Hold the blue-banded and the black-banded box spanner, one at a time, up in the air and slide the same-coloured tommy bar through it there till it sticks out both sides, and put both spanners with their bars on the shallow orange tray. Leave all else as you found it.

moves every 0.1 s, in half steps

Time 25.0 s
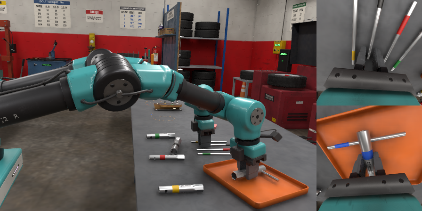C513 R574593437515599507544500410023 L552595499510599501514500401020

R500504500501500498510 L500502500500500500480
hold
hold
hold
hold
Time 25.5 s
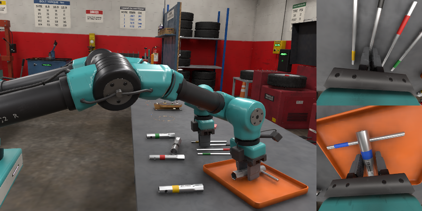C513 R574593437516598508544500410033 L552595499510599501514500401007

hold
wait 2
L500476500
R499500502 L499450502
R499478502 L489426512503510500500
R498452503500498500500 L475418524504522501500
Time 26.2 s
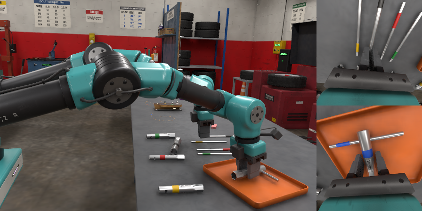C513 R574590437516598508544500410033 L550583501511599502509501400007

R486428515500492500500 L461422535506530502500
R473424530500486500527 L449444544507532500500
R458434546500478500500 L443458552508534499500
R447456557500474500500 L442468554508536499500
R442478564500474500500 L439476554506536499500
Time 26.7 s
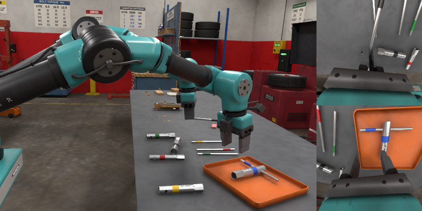C513 R564574448515598511559500419060 L536570514512599506477508403007

R442488564499476502500 L439478554506534499500
R442494564499474502500 L439478554507534498500
R440494563500474500500 L441476551508536496500
R440496563500474500500 L440478553507536498500
R441494565500474500500 L440476553507536498500
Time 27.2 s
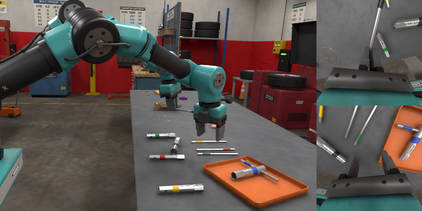C513 R548573466511598513577499436060 L519564528517598507446515417007

R442496564502474501500 L438476549505534496500
R439494564502474501500 L434476541506534495500
R440494563500474500500 L429476521506534495500
R442496564500474500500 L425476503504534495500
R444502561500474500500 L428476479504536495500
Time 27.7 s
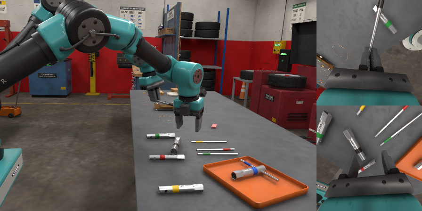C513 R531572484508598516590500457060 L500557534524597505423522440007

R449510554500476500500 L436480459504536495500
R460518543500474500500 L442482444505536494500
R473526530500474500500 L446486439503536492500
R486526515500480500500 L448486436502534494500
R494522505500486500500 L448486436502534494500
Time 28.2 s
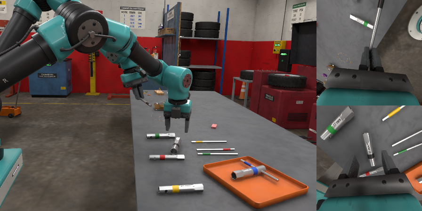C513 R523577492504598517597500478060 L484553518530595500409529470007

L451486435500536493500
R500504500 L453488442499534494500
L462490454499528494500
L476494469500518497500
L488496483498510499500
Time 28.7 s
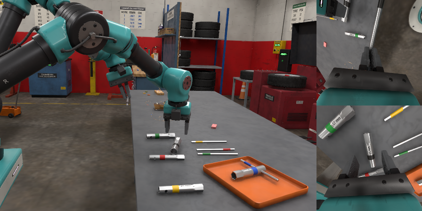C513 R523578492504598517598500479060 L474550506534594492406533493007

hold
L500500500500500500500
L502500501
hold
hold
R500518500500500503482
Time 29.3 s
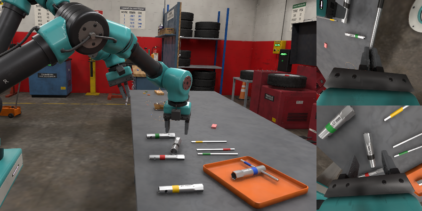C513 R523578492504598517598500479060 L474550506534594492406534494007

R500538500
R502550501
R499550502
R500544500
R500534500
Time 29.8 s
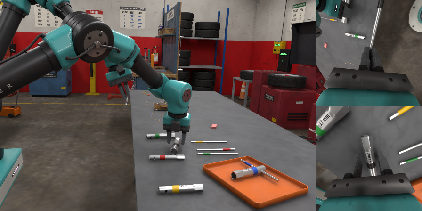C513 R523590492503598517598501479042 L474550506534594492406534494007

R500526500
R500518500
hold
R500502500
R500500500500500500460
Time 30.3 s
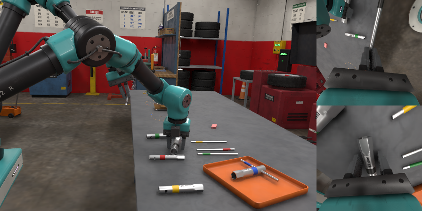C513 R523594492503598517598501479042 L474550506534594492406534494007

R500500500499500502460
R500500500500500500462
R500500500500500500500
hold
hold
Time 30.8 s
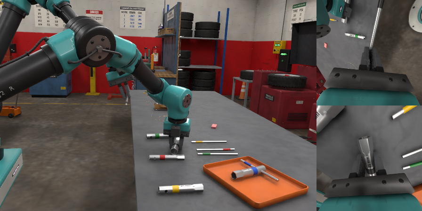C513 R523594492502599517598501479026 L474550506534594492406534494007

hold
hold
R498478499
R500454497
R501434488494508501500
R500430477488518503500
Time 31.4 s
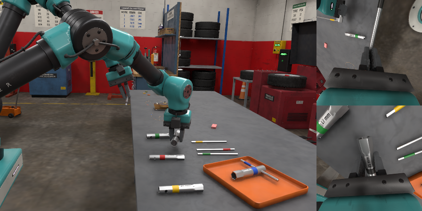C513 R523584490502599514597501475026 L474550506534594492406534494007

R500434467485526504500
R500450460482530507500
R500464460481530508500
R499472459481530508500
R499480459483530510500
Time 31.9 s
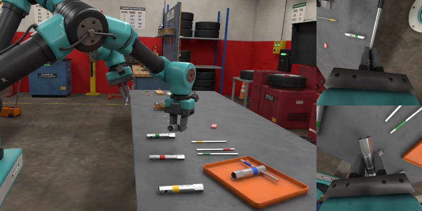C513 R523572480498600497586501449026 L474550506534594492406534494007

R499482459484530511500
R499484459483530512500
R498486456483530512500
R498488456485530514500
R497486458486530515500 L504500498
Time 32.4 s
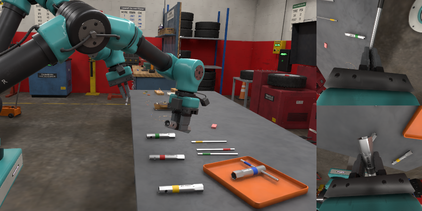C513 R522568468484598486568501427026 L474550506534594492406534494007

R497486458488530516500 L518500493
R497486458488530516500 L536500485
R497486458488530516500 L560500477
R496486459490530517500 L579498472
R497486458491530518500 L587500468
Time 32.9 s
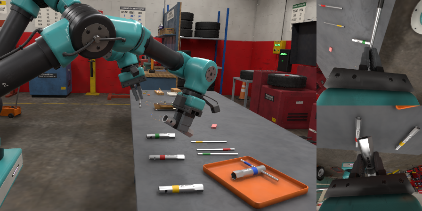C513 R521565456464592483544501410026 L489550501534594492406533494007

R496486462491530518500 L587500465
R497488465493530520500 L577500465
R497488468493530520500 L567498465
R496488472496530519500 L553498463
R497490478496530519500 L542500461
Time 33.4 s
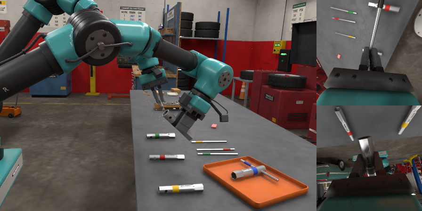C513 R520561448445583491517500401026 L507550491534594492406533494007

R499492482498524516500 L527500465
R499494484499516512500 L517500468
R498494489 L508498476
R500496493499502502500 L504498485
L499498492
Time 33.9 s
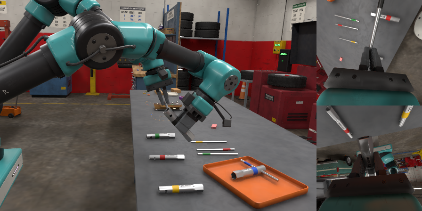C513 R520560445439579496507500400026 L511550484534594492406534494007

hold
L500500500
R500500500
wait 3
L498498493
L497496488498500499500
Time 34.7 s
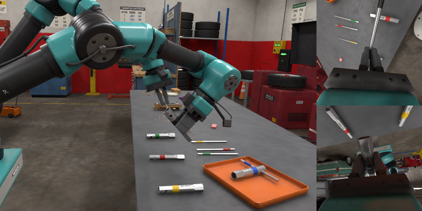C513 R520560444439579496507500400026 L510550483534594492406534494007

L498496486
L500498490
hold
hold
hold
L502500497
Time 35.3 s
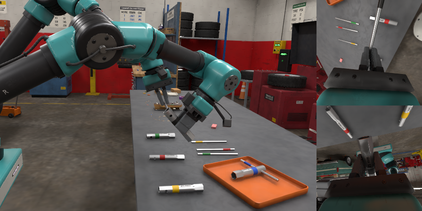C513 R520560445439579496507500400026 L510550481534593491406534494007

L502502494
L500502493
hold
L500498497501500496500
L501498498500500490500
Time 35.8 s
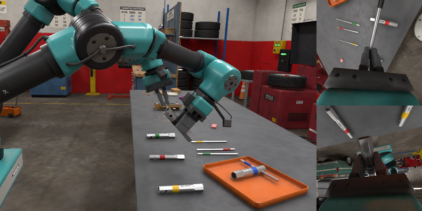C513 R520560444439579496507500400026 L511550480537593492407536494007

L500500497501500488500
L501500496500500487500
hold
L500500497500500497500
hold
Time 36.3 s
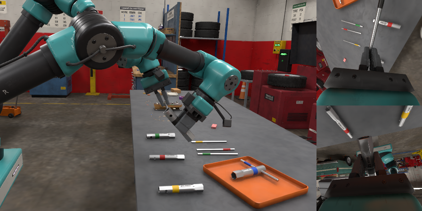C513 R520560445439579496507500400026 L511550479543590492410543494007

hold
hold
L502500491
L502500481
L501500478
L500500480
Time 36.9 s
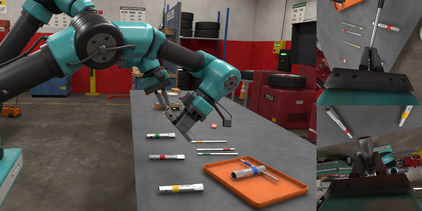C513 R520560445439579496507500400026 L511550476543590492410543494007

L502500481
L501498486
L500498493
hold
hold
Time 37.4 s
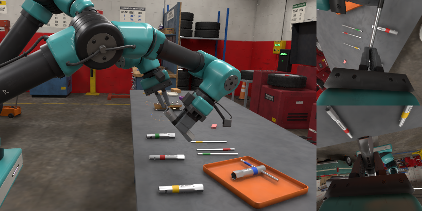C513 R520560445439579496507500400026 L511550473543590492410543494007

L502500487
L503500472
L503500462
L503500460
L502500461
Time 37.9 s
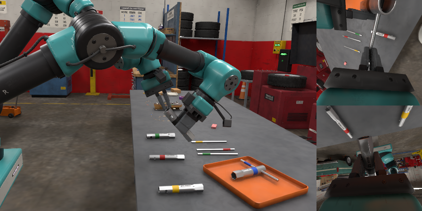C513 R520560444439579496507500400026 L512550466543590492410543494007

L501500468
L500500483
hold
hold
L500500500500500500510
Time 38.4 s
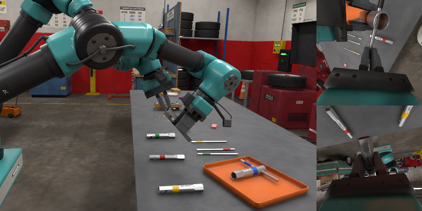C513 R520560445439579496507500400026 L512550461543590492410543494007

hold
hold
hold
hold
hold
L496492512
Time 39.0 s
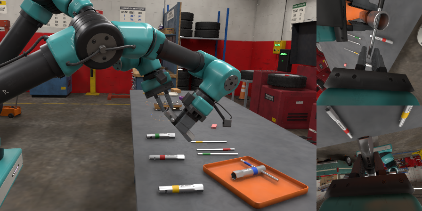C513 R520560444439579496507500400026 L512550461543590492410543494017

R502500497501500498500 L491484526
R519504492502496491500 L487478538
R539512482502492484500 L485478546500500500525
R560520473502490477500 L485478556
R579524465505488471500 L487480558
